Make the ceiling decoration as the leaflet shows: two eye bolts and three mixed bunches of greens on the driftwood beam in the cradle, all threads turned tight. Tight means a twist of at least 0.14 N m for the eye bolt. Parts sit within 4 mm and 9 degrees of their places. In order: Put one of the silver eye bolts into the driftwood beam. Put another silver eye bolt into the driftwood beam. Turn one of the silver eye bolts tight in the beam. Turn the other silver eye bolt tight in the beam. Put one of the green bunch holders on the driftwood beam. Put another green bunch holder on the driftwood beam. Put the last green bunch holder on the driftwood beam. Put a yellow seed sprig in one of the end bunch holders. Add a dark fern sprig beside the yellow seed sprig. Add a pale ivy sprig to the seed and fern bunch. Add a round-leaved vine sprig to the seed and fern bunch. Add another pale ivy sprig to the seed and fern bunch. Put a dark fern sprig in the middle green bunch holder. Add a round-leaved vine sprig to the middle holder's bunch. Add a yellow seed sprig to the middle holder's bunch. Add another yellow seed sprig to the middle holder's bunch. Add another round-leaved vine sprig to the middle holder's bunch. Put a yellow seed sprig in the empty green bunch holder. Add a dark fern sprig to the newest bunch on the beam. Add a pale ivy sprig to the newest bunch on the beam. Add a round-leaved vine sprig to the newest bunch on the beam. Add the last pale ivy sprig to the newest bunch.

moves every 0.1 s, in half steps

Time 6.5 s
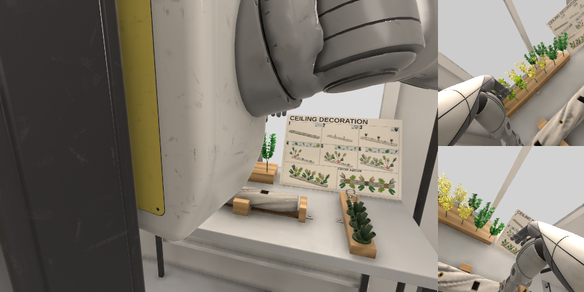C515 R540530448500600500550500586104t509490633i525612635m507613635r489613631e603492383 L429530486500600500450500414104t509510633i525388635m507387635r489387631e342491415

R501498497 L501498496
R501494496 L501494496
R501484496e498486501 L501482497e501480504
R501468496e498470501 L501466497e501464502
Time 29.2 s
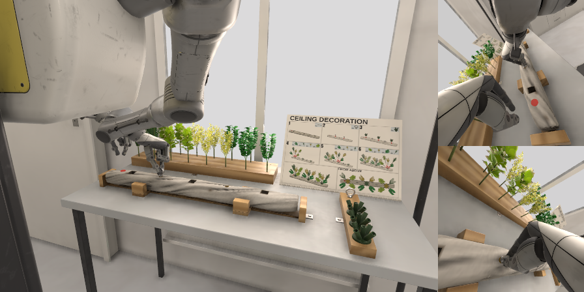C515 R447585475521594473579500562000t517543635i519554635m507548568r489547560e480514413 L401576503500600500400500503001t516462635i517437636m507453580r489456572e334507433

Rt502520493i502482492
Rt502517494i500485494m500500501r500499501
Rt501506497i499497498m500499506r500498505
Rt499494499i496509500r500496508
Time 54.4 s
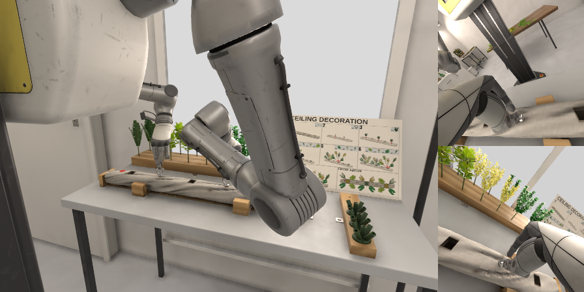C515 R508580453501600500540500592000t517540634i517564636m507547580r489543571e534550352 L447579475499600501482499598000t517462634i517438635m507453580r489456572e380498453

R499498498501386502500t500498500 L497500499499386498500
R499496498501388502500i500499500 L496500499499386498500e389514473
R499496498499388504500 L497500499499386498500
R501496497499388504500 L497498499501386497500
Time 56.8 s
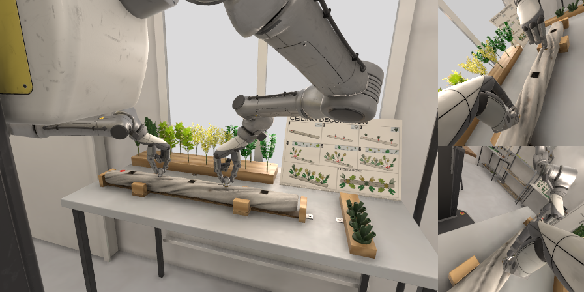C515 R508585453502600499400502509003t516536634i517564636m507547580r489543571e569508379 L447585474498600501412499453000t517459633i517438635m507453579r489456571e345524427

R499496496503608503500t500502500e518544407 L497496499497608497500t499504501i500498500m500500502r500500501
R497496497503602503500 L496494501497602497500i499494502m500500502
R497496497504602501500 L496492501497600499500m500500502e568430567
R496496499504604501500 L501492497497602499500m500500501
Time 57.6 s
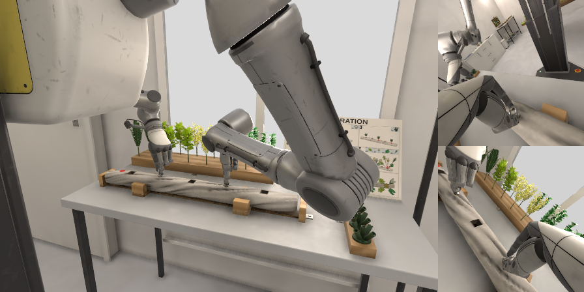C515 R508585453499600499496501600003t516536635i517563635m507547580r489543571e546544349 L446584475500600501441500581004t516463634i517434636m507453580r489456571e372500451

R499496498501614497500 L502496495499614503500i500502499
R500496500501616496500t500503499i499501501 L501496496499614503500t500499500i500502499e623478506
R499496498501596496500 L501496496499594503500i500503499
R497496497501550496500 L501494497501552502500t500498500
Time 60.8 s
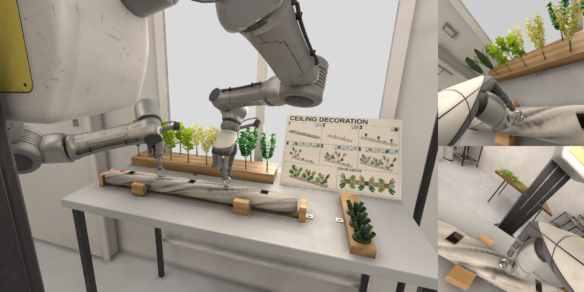C515 R508582453499600500462500408001t516538634i517564635m507547580r489543571e549504404 L446581475501600500520499402002t516462634i517437636m507453580r489456571e373546410

R499522498499556498500e516514480 L499522496501556502500
R499504498499594498500 L499506498501594502500
R499496496500610500500 L497500497500610500500e388434554
R501498496502614499500 L499498496499614498500
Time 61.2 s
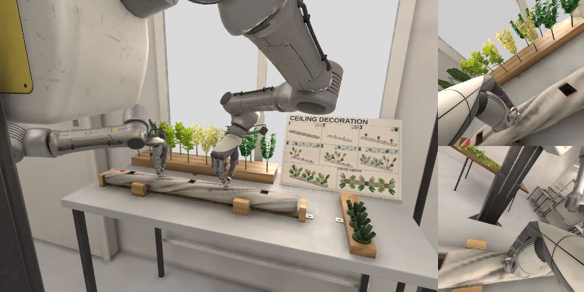C515 R508585453501600500419500442002t516537634i517564635m507547580r489543571e557507395 L447584475499600500465499406002t516462634i517436636m507453580r489456571e356538416

R501498497502614499500 L499496496499614496500
R501498497501614502500i499501500 L499496496499614496500i500501499
R503498497503612501500t500505499i500497499m500500499r500500499 L499498496497612497500
R501498497503606501500t501510498i501492498m500500496r500500497 L497498499497606499500
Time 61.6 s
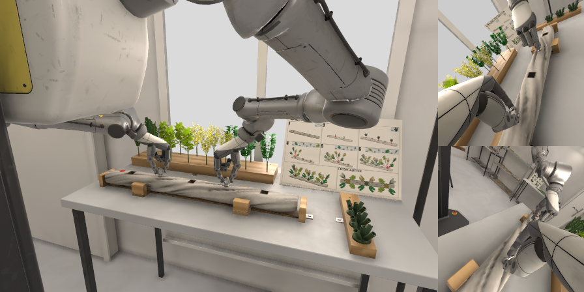C515 R508585453502600499402502519002t516538634i517564635m507547580r489543571e569511376 L447585474499600500408499461003t516463634i517435636m507453580r489456571e344516433

R499498496503596503500t501511497i502490497 L496496501497596499500i500502499
R499496496503588503500t500508498i501493498m500500497r500500497 L496494501497586499500
R497496497504588501500t500504499i500498500m500500497r500500497 L496494501497586499500
R495496498504596499500t500501499i500501500m500500497r500500497 L499494498497596499500i500502500
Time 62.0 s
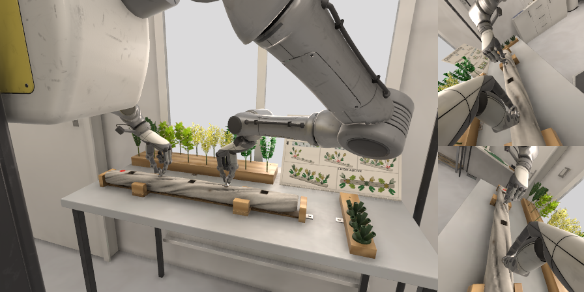C515 R508585453500600499434501575000t517543633i518558634m507548576r489543567e568523359 L446585475499600501403499525002t516463634i517436635m507453580r489456571e352495449

R496496499504602499500t499500500i500502501m500500497r500500497 L501494496497604499500
R497496499502608499500r500501498 L502494495497608499500
R497496499502612499500t500500501i499502501m500500501r500501500 L503494497498612501500
R497498499501614497500t499498500i499502500r500501502 L502496495499614503500e634498514
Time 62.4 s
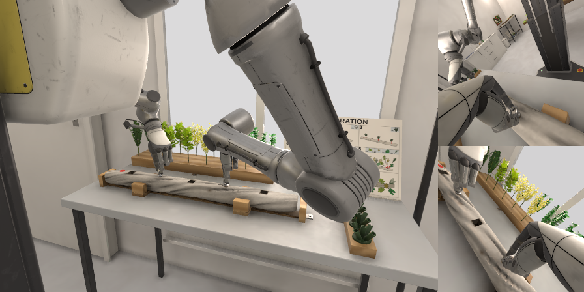C515 R508585453499600499504501600000t517541634i518560635m507548573r489544565e546544349 L446584475501600501448500585003t516464635i517436636m507453580r489456571e372497453

R499498498501614496500t500501500m500499503r500500503 L501496496499614503500
R499498498501614496500t500499500r500500503 L501496497499614503500
R497490499501598496500i500502501m500500502e391522551 L501490496499598503500t500498499e594490497
R497472497501556496500m500500502r500500502e450502545 L501472496499556503500
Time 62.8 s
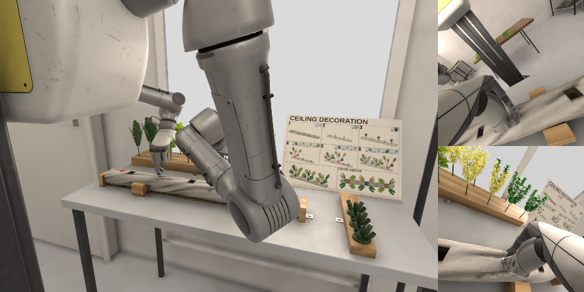C515 R508584453499600500573501568000t517538635i517562635m507547576r489544568e518554354 L446584475501600500522500597003t516464635i517436636m507453580r489456571e393495453

R499462498501502496500 L501462497501502502500
R499472498499446498500t501504499i500498500 L499474496501444502500t500497500
R499490498500406500500t500500499i499501500m500500502r500499502e613472471 L499490496501406502500t500499500
R499498498500390500500t500498500m500500502e638454471 L497498497500390500500t500501500i500499500e406508499
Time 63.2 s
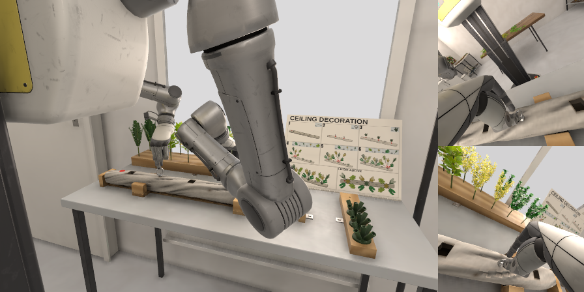C515 R508580453500600500551500586000t517540634i517562635m507547578r489544570e529552352 L446579475499600501494499600000t517461634i517437635m507453580r489456571e385493455

R501498497500386500500m500500502 L499500498499386498500t500501500
R501496497501386502500 L497500499499386498500e387502487
R499496498501388504500 L497498499499388498500
R499496498499392504500 L497498499501392497500e402486481
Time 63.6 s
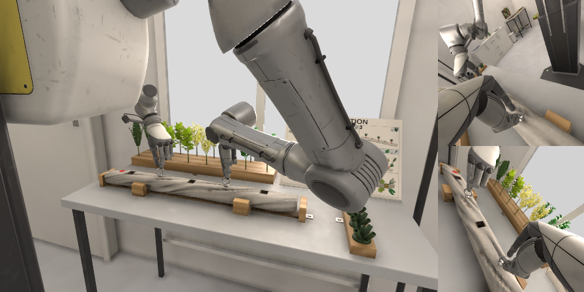C515 R508580453502600500472501596002t516537634i517564635m507547580r489543571e557536352 L446579475498600500424498565002t516462634i517437635m507453580r489456571e362493453

R501496497499398504500 L497500499501396497500
R504496499499406504500 L499498496501404496500e430502476
R504496499499414504500 L500498494501414496500e435552455
R502496499499414503500e513430580 L501500491501414496500
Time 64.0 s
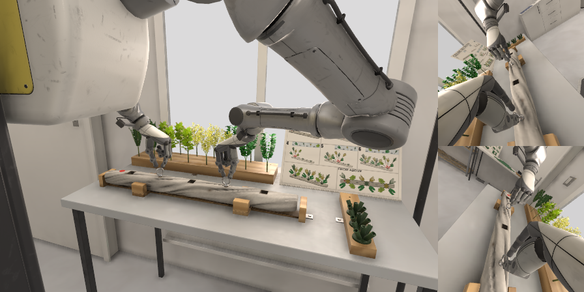C515 R508580453501600500417501556002t516537634i517564635m507547580r489543571e572514365 L446579475498600499400498501002t516462634i517437635m507453580r489456571e347494447

R500494500498404501500 L500500494503404497500
R497494499498394501500 L501500496504394499500
R497494499499390503500i500499500 L499500498504388499500
R497496499499388503500 L500500500504386499500
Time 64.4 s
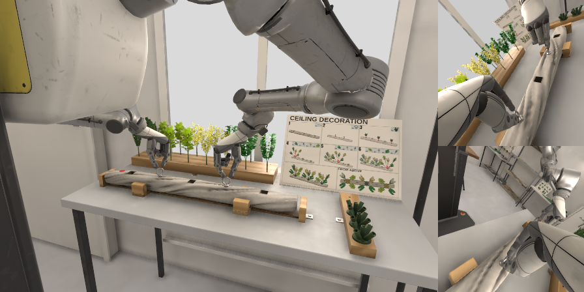C515 R508580453501600501401501487002t516537634i517564636m507547580r489543571e568506383 L447579475499600498425498434002t516462634i517437635m507453580r489456571e344520430

R498496501498386501500 L499500498504386501500
R497496499497386499500e422480599 L499500498503386501500
R497496499497386499500e424472590 L499500496503386501500
R498502501497404499500 L501506496503402503500
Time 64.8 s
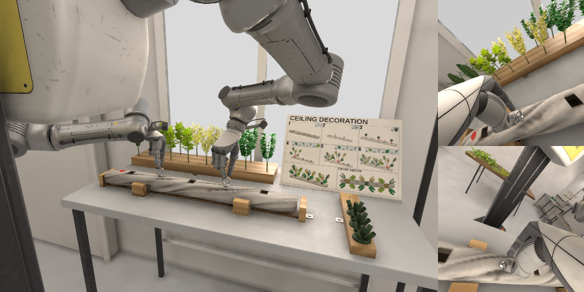C515 R508580453499600501434500425002t516537634i517564636m507547580r489543571e554502401 L446579475501600499487499401002t516462634i517437635m507453580r489456571e362539417

R497522499499446498500 L501524496503444503500
R497532497499482498500 L501534496e525510491
R499520496 L499522496
hold
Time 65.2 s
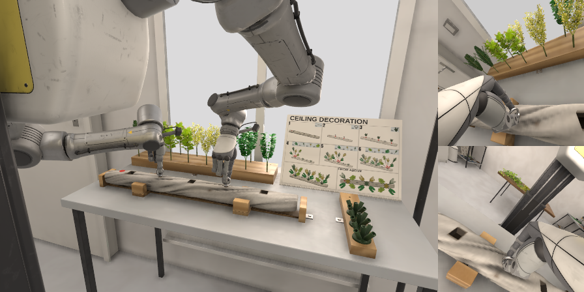C515 R508585453499600500463500407002t516537634i517563636m507547580r489543571e548503405 L447584475500600500521500402002t516462634i517437635m507453580r489456571e370543414

hold
hold
R499498498500544500500 L499500498500546500500
R497498499500590500500e546510456 L499500498500590500500e404454536
